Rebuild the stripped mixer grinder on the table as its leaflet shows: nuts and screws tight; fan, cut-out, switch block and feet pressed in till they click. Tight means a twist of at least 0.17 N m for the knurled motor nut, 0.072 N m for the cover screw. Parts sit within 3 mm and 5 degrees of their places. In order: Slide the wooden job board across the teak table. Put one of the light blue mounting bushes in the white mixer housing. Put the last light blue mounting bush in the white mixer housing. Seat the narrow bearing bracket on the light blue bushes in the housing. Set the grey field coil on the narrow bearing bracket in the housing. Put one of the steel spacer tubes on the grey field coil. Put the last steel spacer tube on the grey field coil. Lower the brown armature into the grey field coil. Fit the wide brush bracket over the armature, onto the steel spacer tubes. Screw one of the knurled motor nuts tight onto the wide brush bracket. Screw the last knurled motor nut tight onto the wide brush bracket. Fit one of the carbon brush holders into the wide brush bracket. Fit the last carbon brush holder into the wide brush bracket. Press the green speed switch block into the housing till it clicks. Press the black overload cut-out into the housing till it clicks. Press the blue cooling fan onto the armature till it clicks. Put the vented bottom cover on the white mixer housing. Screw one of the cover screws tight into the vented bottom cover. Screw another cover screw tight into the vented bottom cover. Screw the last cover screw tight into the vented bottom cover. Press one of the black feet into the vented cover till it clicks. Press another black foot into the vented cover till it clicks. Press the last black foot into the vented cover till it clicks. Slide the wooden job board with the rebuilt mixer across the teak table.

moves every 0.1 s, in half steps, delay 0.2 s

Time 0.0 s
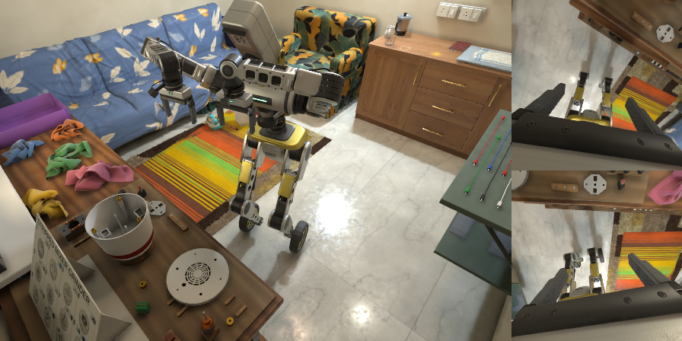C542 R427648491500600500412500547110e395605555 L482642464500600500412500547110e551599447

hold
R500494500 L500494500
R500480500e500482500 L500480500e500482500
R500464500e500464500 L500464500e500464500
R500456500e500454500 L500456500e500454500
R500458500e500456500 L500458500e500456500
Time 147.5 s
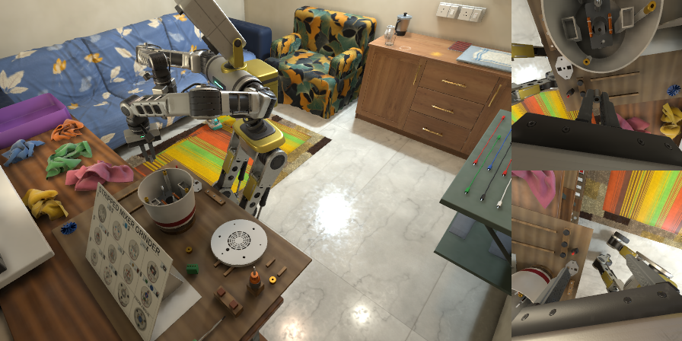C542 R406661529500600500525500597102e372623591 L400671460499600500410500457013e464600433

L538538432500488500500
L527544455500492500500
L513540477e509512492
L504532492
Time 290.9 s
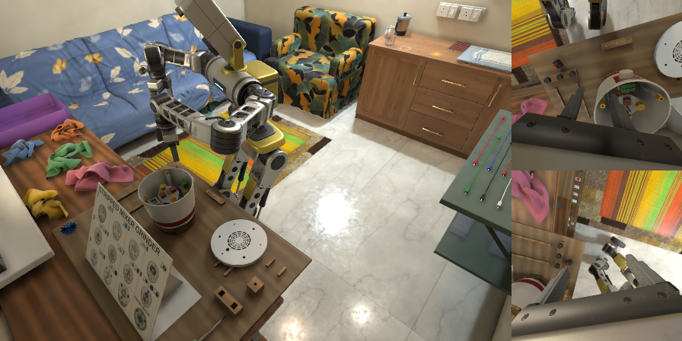C542 R397662544500600500525500597102e377627611 L421672467500600499529499404045e477619419

L466548581500542500500
L468564570500538500500
L474574561500532500500
L479584551501528502500
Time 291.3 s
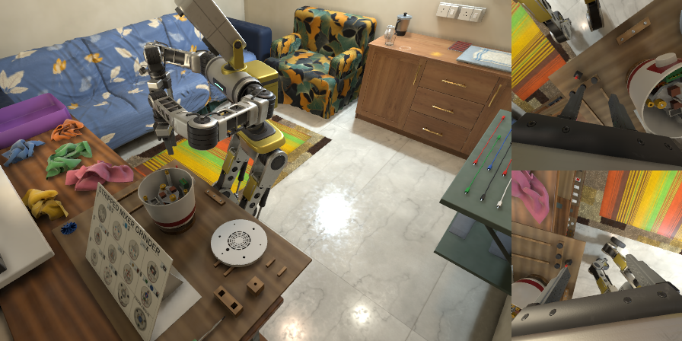C542 R397661544500600500525500597102e377627611 L413680486500600499497499400045e459621428

L480586545501526502503
L483578536500522500500
L488564528500516500500
L494548516501510502500
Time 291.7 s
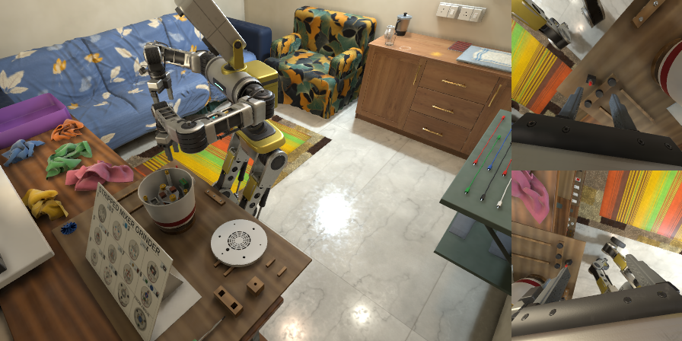C542 R397661544500600500525500597102e377627611 L408697497500600499476500403048e449631437

L497534507
L498518501500502500500
hold
hold
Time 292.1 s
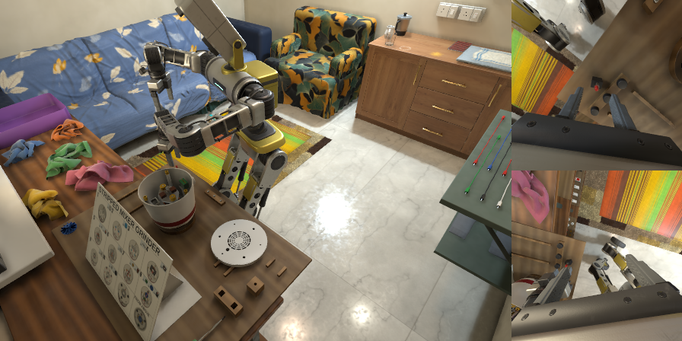C542 R397662544500600500525500597102e377627611 L407707500500600500469500405048e445637441

hold
L500516500e500502500
L500534500501498502500e498510504
L500548500
L500552500
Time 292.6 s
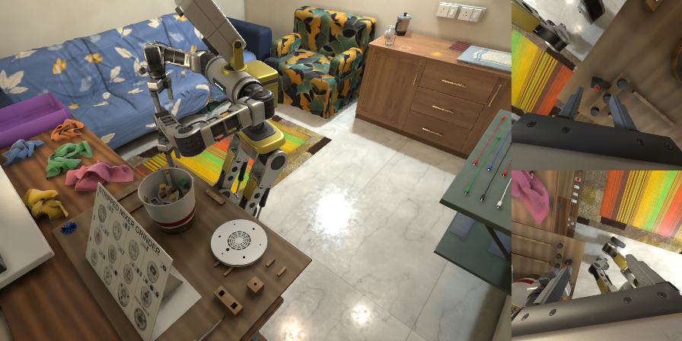C542 R397661544500600500525500597102e377627611 L407708500500600500469500405048e445637441

L502548499
L501538502
L500526500
L500516500
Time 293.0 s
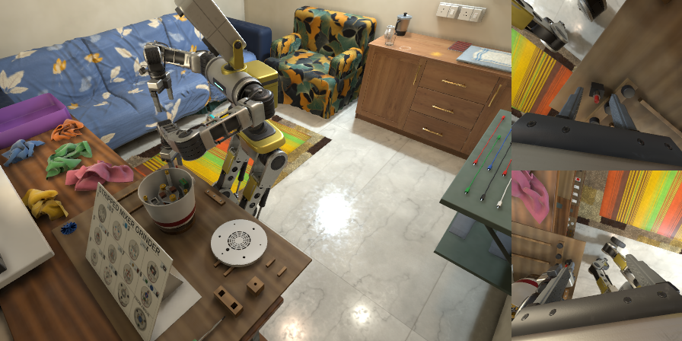C542 R397662544500600500525500597102e377627611 L407720499500600500470500405048e445644442

L500508500
hold
hold
hold
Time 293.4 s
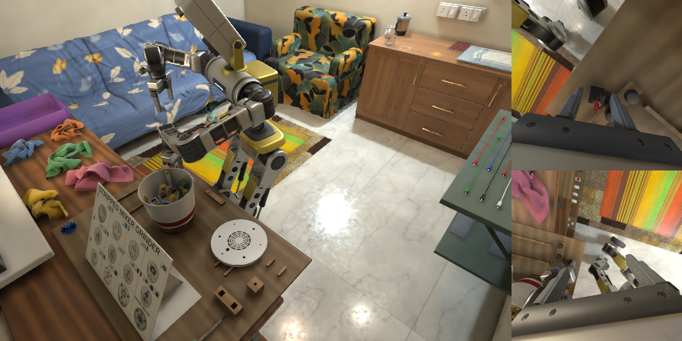C542 R397662544500600500525500597102e377627611 L407723500500600500470500405048e445645443

L499500498502500499460
L499500498501502497460
L499500498499502498460
L500500500500500500490
L500500500500500500490
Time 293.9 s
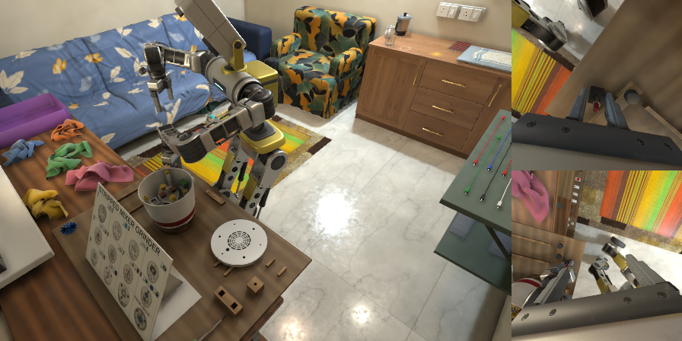C542 R397662544500600500525500597102e377627611 L407723499500600500470501405025e445645443

L500500500500500500490
hold
hold
L500488500
L499474498
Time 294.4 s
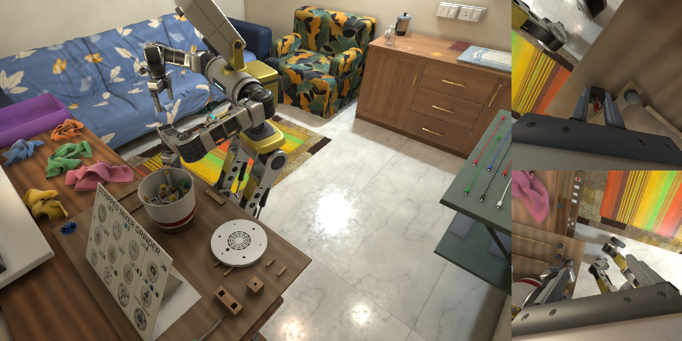C542 R397662544500600500525500597102e377627611 L407723499500600500469500405024e445645443

L499456488500494500500
L500440478500488500500
L502420467500484500500
L499404460500482500500
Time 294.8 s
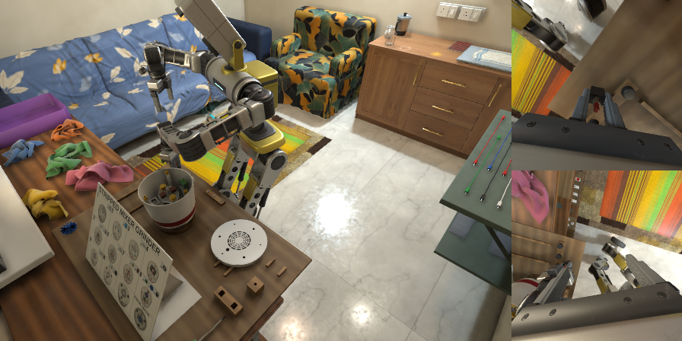C542 R397662544500600500525500597102e377627611 L406718498500600500471500404024e446642441

L499398457500480500500
L501400458499478498500
L501400456499478498500
L499402452500478500500
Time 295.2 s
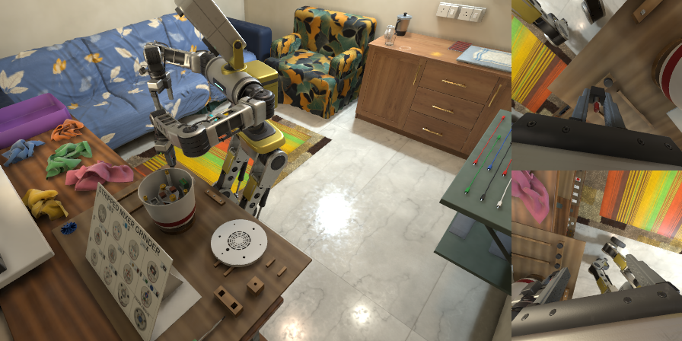C542 R397662544500600500525500597102e377627611 L406698490500600500484500401024e451632434

L499408442502474499500
L499418431501470497500
L500440415499466498500
L501460402498464501500e553478471
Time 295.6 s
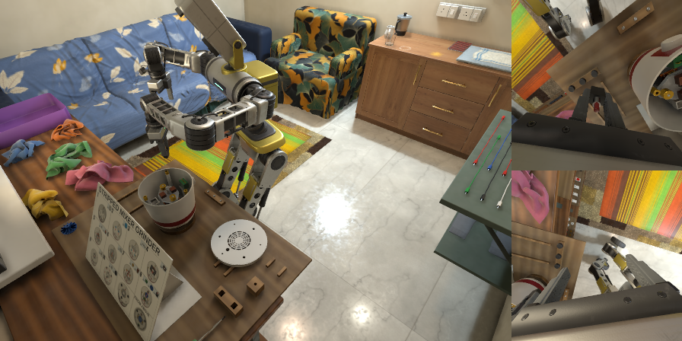C542 R397662544500600500525500597102e377627611 L407677480500600501501501400024e458622429

L500482393500460500500
L499498392500460500500
L499512392499460498500
L500518391497460499500
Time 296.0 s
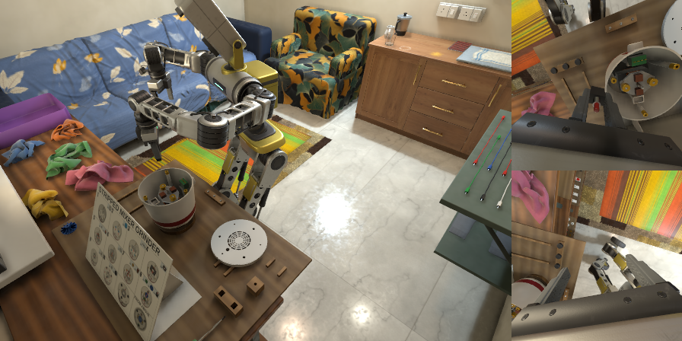C542 R397661544500600500525500597102e377627611 L407668460500600501528501404024e469618423

L500524391498460501500
L500532398500462500500
L500544432500474500500
L499556467498488501500
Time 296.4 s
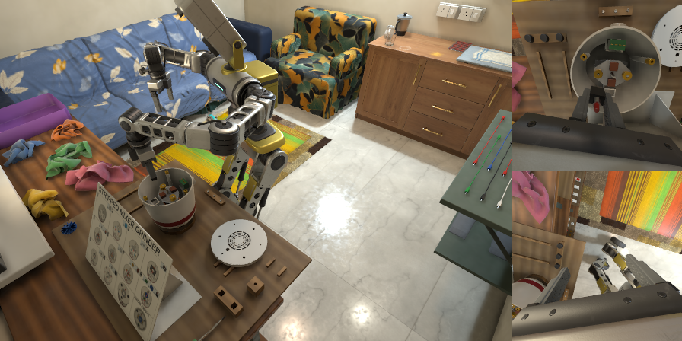C542 R397662544500600500525500597102e377627611 L406671437500600501555500417024e476621419

L499550488498496501500
L501538497
L500520500
hold
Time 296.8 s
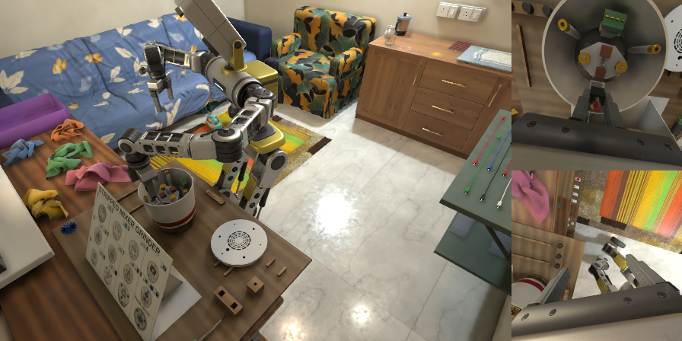C542 R397662544500600500525500597102e377627611 L406682427500600501565500424024e478626418

hold
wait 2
L500502500
L498506501499500498500
L498510501
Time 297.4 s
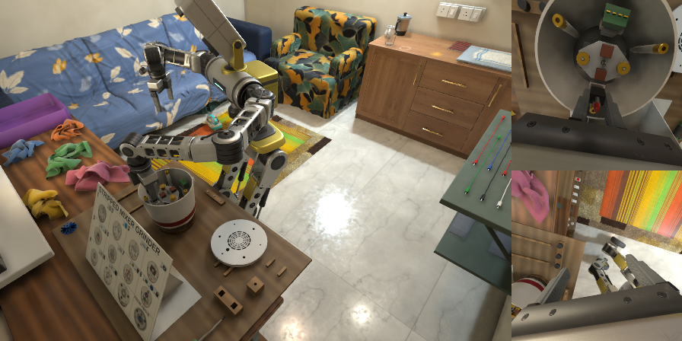C542 R397662544500600500525500597102e377627611 L406684427500600501565501424024e478627418

L501510502
L502510499
L500510500
L500508500
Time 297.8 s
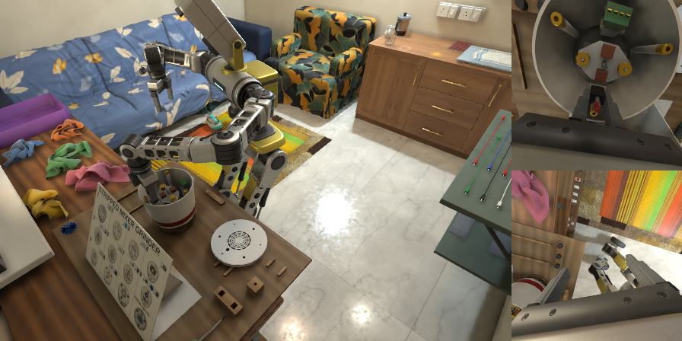C542 R397662544500600500525500597102e377627611 L406686427501600500565500424024e477627418

L500504500
hold
hold
L500508500
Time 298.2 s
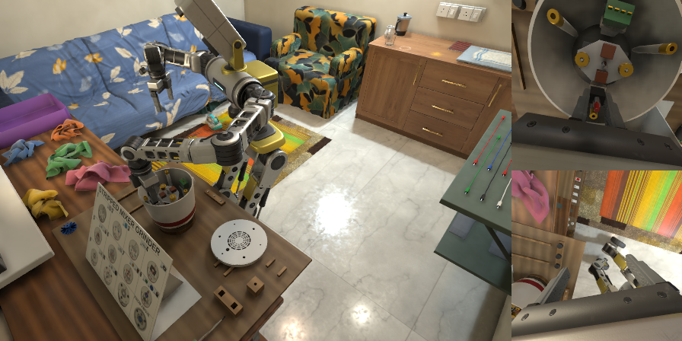C542 R397662544500600500525500597102e377627611 L406687427501600500565500424024e478628418

L500514500
L500518500
L500518500501500502500
L500522500
L500524500
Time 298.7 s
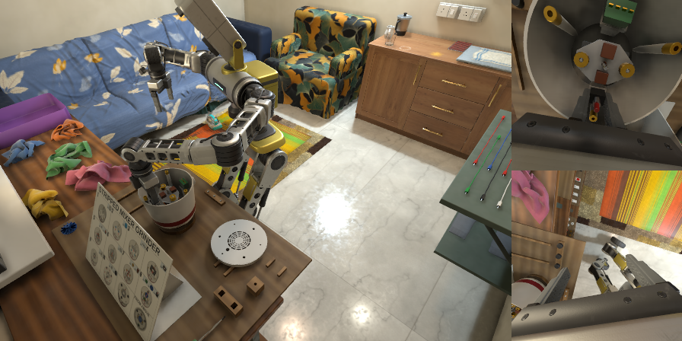C542 R397661544500600500525500597102e377627611 L406689427500600500565500424024e477629418

L501524502
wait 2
L501512502
L500502500500500500510
L500500500500500500508
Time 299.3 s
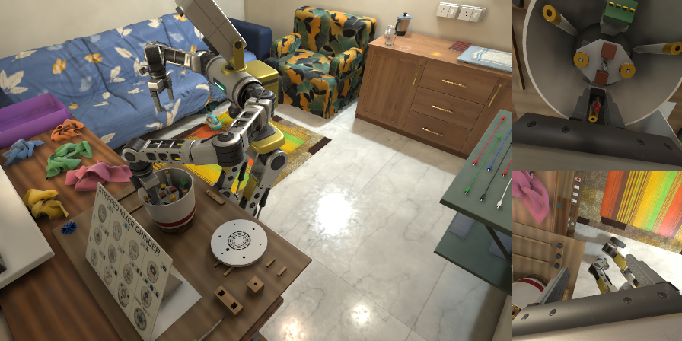C542 R397662544500600500525500597102e377627611 L406689427499600500565501424024e478629418

hold
hold
hold
hold
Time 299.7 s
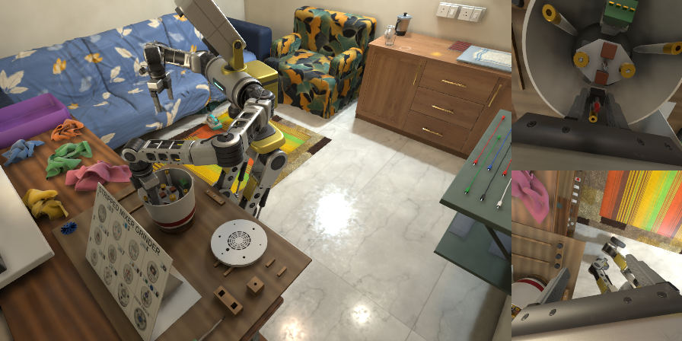C542 R397662544500600500525500597102e377627611 L406689427500600500565500424032e478629418

L500474500
L500446500e501472502
L500432500e504466502
L500436500e502470503
L500448500
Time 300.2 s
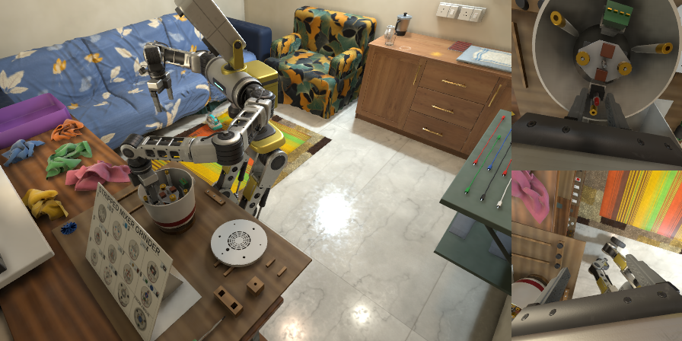C542 R397661544500600500525500597102e377627611 L406683427499600500565501424032e478626418

L500462500
L500480500
hold
hold
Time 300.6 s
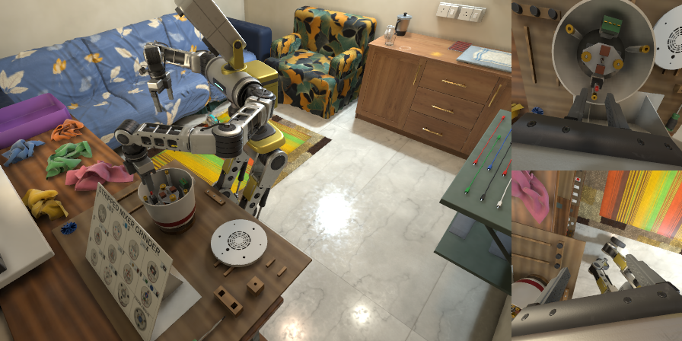C542 R397662544500600500525500597102e377627611 L406672427499600500565500424032e478621418

hold
B500500502
B500500507
B500500515
B500500524
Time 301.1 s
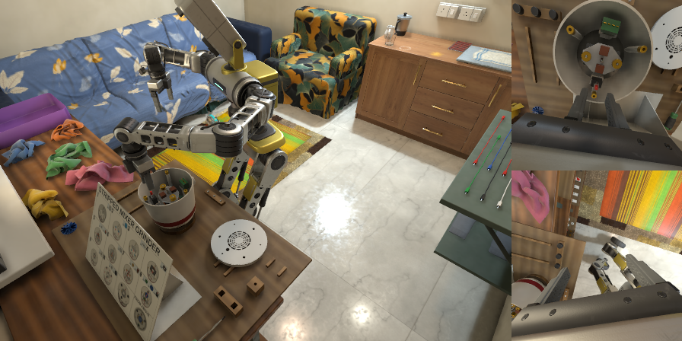C542 R397662544500600500524500597102e377627610 L407671427500600500566500425032e478621418

B500500532
L502500499 B500500539
R499500498 B500500546
L502500499 B500500553
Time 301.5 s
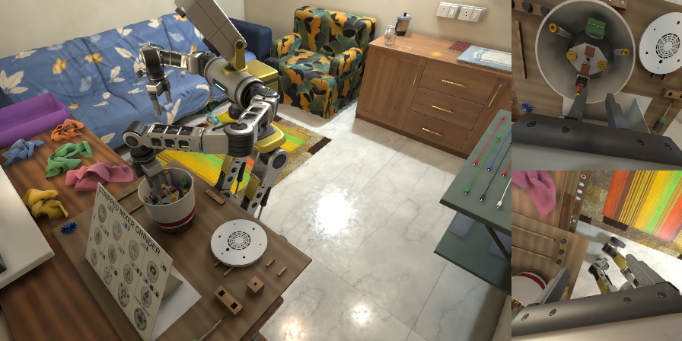C542 R397662537500600500517500599102e373627603 L416671421500600500571500430032e486621418

B500500559
R502500499 B500500564
B500500569
B500500574
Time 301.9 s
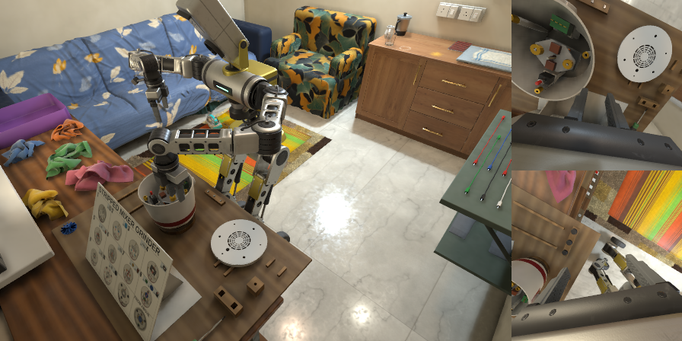C542 R399662520500600500498500600102e363627579 L440671410499600500583500445032e512621421

L502500499 B500500578
B500500581
B500500583
B500500584
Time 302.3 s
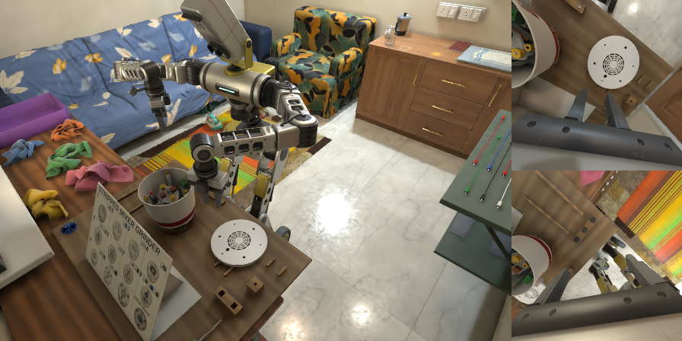C542 R405662503500600500478500598102e358627558 L467671403499600500593501462032e532621427

B500500584
B500500584
B500500583
B500500581
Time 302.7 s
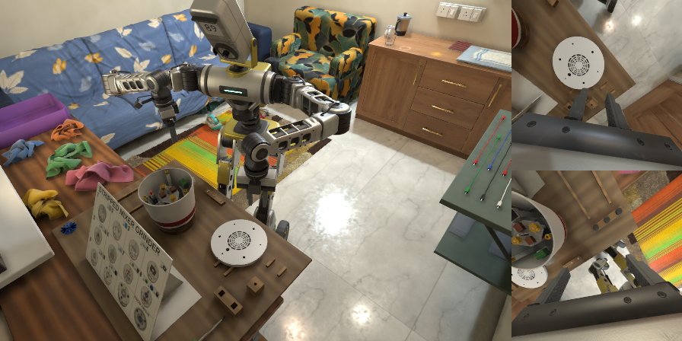C542 R417662485500600500455500589102e358627525 L502671403499600500599501486032e559621442

B500500578
B500500575
B500500571
B500500566
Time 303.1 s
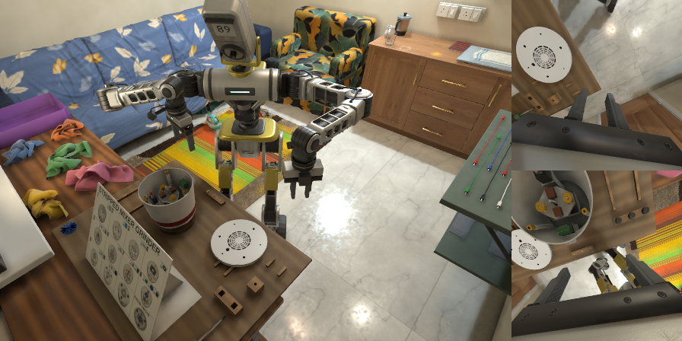C542 R433662470500600500435500576102e366627495 L535671411499600500599501510032e581621463

L498500501 B500500560
B500500554
B500500548
B500500541
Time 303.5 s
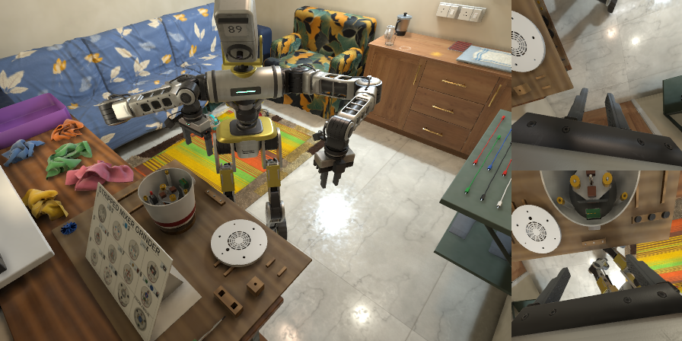C542 R448662461500600500421500562102e377627472 L559671423499600500596501529032e594621483

L499500498 B500500533
B500500525
B500500517
R498500501 L499500498 B500500509
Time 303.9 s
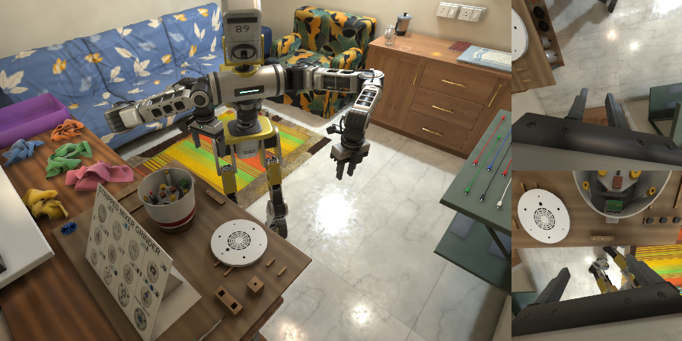C542 R457661458500600500415500552102e387627459 L572671432500600499592501540032e601621497

hold
hold
hold
hold
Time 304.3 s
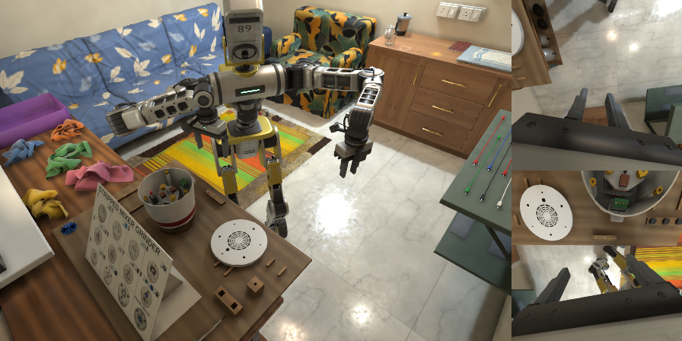C542 R459661457500600500414500550102e390627456 L574671434500600500591501542032e602621501

R476500497499514498497
R448500495501530497491
R418500493502546496500
R401500490501556494494
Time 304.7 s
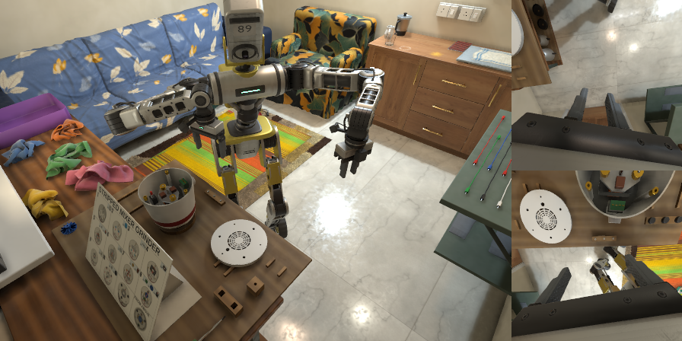C542 R456661457501600499417501556093e388627458 L574672434500600500591501542032e602621501

R393500489501560494500
R393500489501562494494
R393500489501562494500
R392500487501562494494
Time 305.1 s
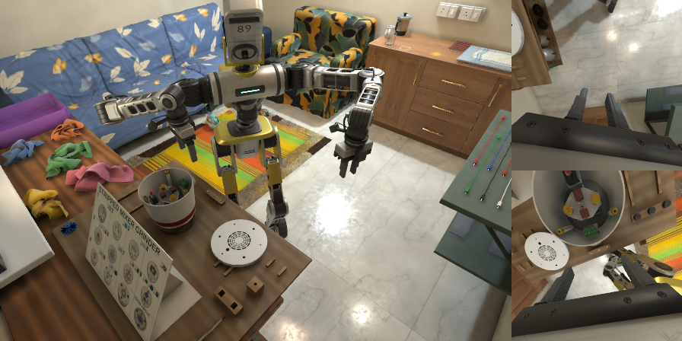C542 R435662455505600500447503585081e371630478 L574671434500600500591501542032e602621501

R392500487501562494500
R392500487501562494494e482506587
R393500489501560497500e491510572
R392500487501560497494
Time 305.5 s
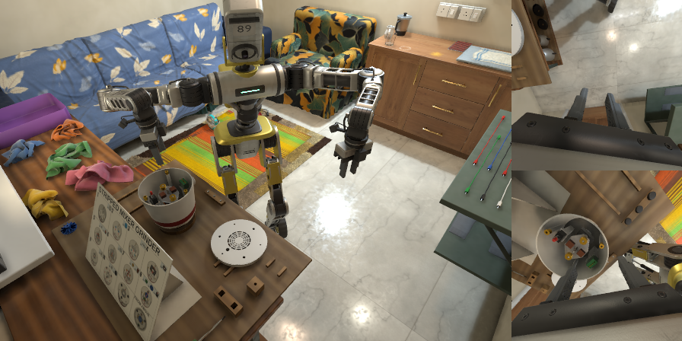C542 R411662452510600497491504599069e362631502 L574671434500600500591501542032e602621501

R393500486501562494500
R393502486501562494495
R392512484499562496500
R394520480498560497496e500502522
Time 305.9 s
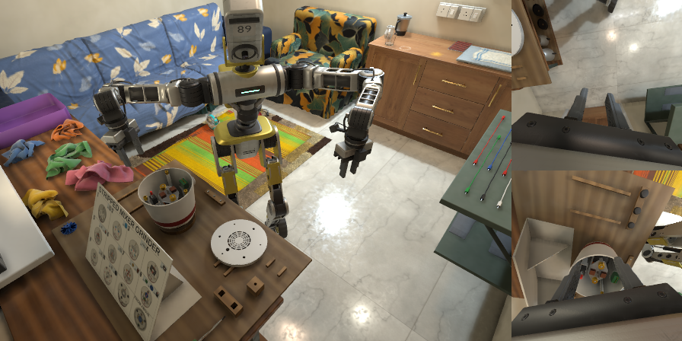C542 R388662449512599493536502593058e360632516 L574671434500600500591501542032e602621501

R399532477498558497500e500506510
R404544474498558497497
R409558473497554499500
R415566471496552501497
